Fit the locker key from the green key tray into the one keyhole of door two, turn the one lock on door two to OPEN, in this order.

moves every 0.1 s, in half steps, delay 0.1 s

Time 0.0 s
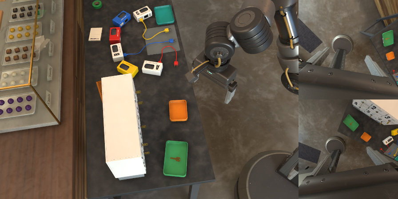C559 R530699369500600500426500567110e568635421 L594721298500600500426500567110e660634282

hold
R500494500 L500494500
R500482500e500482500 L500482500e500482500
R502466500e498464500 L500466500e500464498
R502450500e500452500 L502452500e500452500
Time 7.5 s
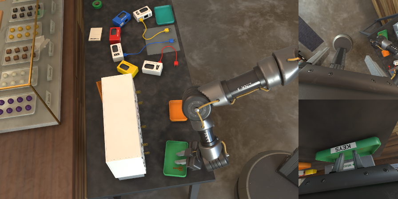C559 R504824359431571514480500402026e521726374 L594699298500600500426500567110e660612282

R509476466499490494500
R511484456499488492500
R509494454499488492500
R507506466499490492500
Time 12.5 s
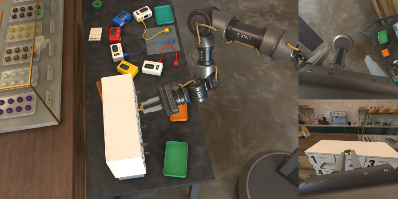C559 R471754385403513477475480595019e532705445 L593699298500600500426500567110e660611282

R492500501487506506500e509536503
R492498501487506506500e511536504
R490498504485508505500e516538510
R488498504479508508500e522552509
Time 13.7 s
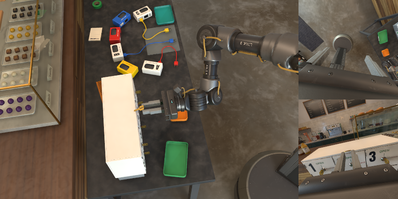C559 R472761388401500486486500599019e544730448 L594699298500600500426500567110e659611282

R512524500e519526503
R516522501e523528504
R523524502e529534505
R525528504e534538507
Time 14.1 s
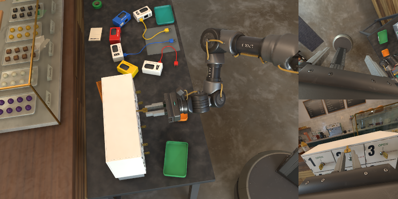C559 R475766388401500486486499599019e548736449 L594699298500600500426500567110e659611282

R521532503e537540506
R512536502e537540502
R506538501e536540500
R502534500e530534497
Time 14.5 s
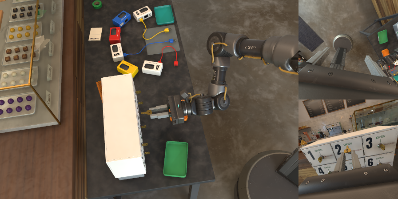C559 R478773388401500486486499599019e555744450 L594699298500600500426500567110e660612282

R500528498e524526496
R496522499e518520497
R498518498e516518497
R498510500e514514500
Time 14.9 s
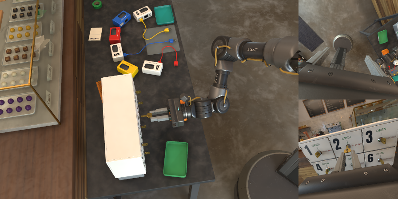C559 R477778388401500486486499599019e559749449 L594699298500600500426500567110e660612282

R500506500e514510500
Re510506500
R500500500
hold
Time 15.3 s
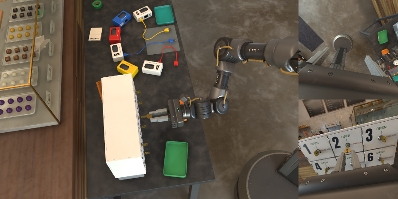C559 R477778388401500486486499599019e561750449 L594699298500600500426500567110e659611282

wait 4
R500498500500500498500
R498500500499500494500
R498500500500500490500
R498498500502500488500
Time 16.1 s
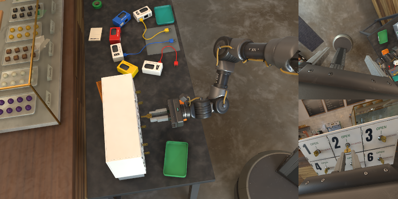C559 R477778388401503486486500599019e561748450 L594699298500600500426500567110e659611282

R496498501502502488500
R496500499
R494500499
R494498499
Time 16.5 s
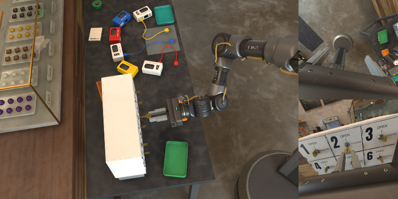C559 R476778388401509486486500599019e559746451 L594699298500600500426500567110e659611282

hold
R496500501
R496500499
R496500499
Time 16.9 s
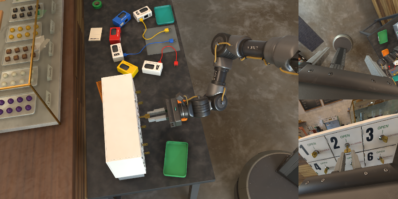C559 R475778388401509487487500599019e558746451 L594699298500600500426500567110e659611282

R496500499
R494500499
R489498498
R488498498
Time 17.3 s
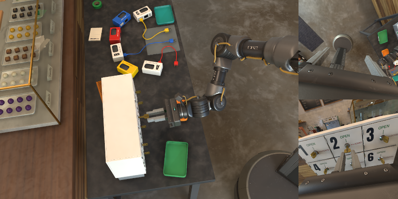C559 R474778388401509487487500599019e558746450 L594699298500600500426500567110e659611282

R488498498
R489500498
R490500500
R490500500
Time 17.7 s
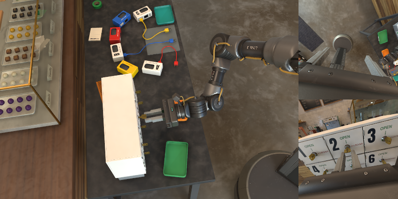C559 R471778388401509487487500599019e557745450 L594699298500600500426500567110e659611282

R489500498
R489500498
R490500500
hold
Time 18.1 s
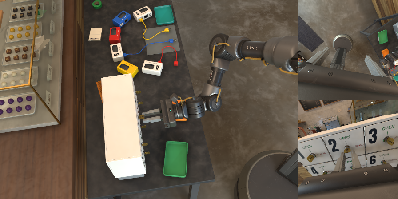C559 R469778387401509487487500599019e556745449 L594699298500600500426500567110e659611282

R500500500
hold
R500500500
hold
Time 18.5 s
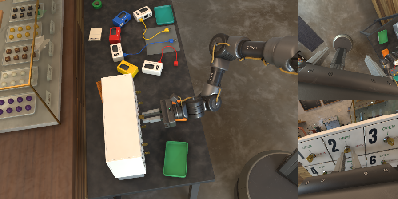C559 R469778387401509487486500599019e556745449 L594699298500600500426500567110e659611282

hold
hold
R500498500511500502500
R498498502525500504500
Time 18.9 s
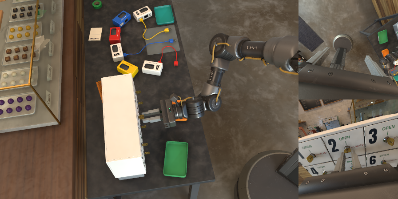C559 R469778387401509487487500599019e556745449 L594699298500600500426500567110e659611282

R498498502541500505500
R499498504554500507500
R499496504564500510500
R499496504573500510500
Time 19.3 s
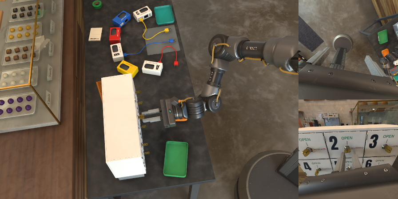C559 R469778388401509489487470595019e555746448 L594699298500600500426500567110e659611282

R499494504577500509500
R499494504581500511500
R499494504581500511500e503512491
R498492502581500511500
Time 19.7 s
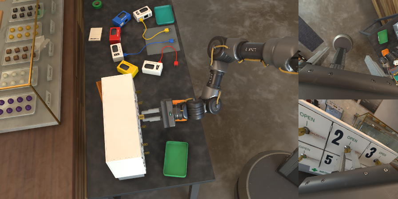C559 R469777389400507493490431571019e554746447 L594699298500600500426500567110e659611282

R498492502577500509500e515520493
R498492500571500510500e517520495
R498494500562500510500e519522495
R500494500554500509500
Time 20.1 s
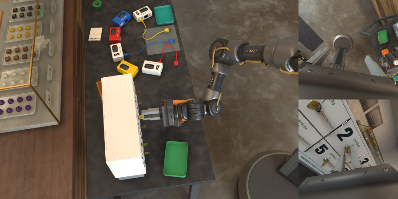C559 R469776390400503495496404526019e557749446 L594699298500600500426500567110e659611282

R500496500542500507500
R500496498529500505500
R500498498514500502500
hold
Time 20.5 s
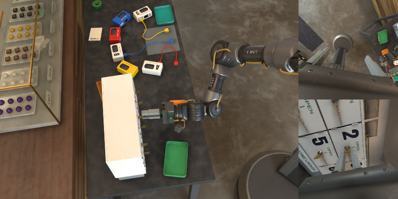C559 R469775390400499495501400496019e558751445 L594699298500600500426500567110e659611282

hold
hold
R500498498500500500516
hold
hold
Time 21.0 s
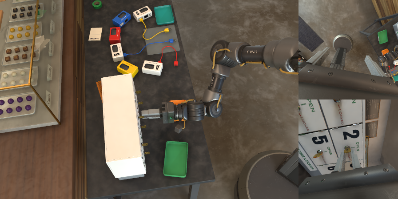C559 R469775390400500495501400494020e558751445 L594699298500600500426500567110e659611282

R500500500
hold
hold
R506500501e511508502
R518500501e521512507
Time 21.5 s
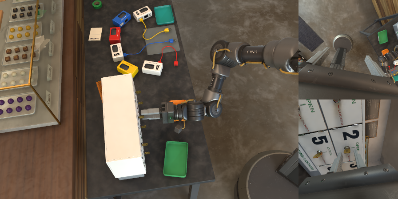C559 R469775390400499495501400494035e557751445 L594699298500600500426500567110e659611282

R535500502e532516511
R548500506e543518515
R564500510e562526518
R579500511e580534519
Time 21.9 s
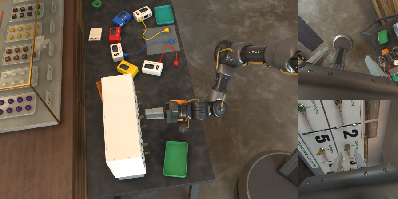C559 R476775391400500495501400494035e566755448 L594699298500600500426500567110e659611282

R583500510e592536517
R577500510e595534512
R562498508e585526508
R544498507e563518504
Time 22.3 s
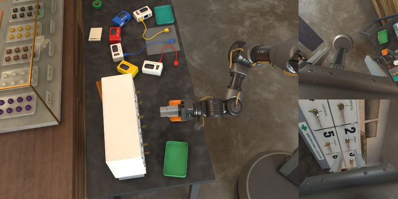C559 R491775393400500495500400494035e584761451 L594699298500600500426500567110e659611282

R525498504e539510502
R511500502
hold
hold
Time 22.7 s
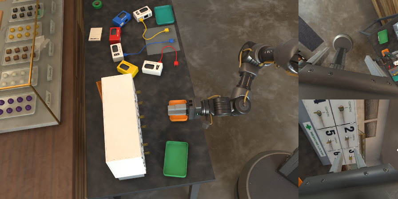C559 R496775394400499495501400494035e589762451 L594699298500600500426500567110e659611282

hold
hold
hold
hold
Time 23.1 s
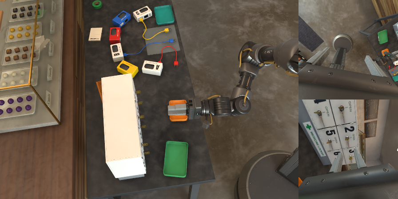C559 R496775394400499495501400494035e589762451 L594699298500600500426500567110e659611282

hold
hold
hold
hold
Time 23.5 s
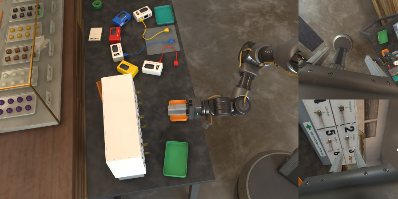C559 R496775394400499495501400494035e589762451 L594699298500600500426500567110e659611282

done
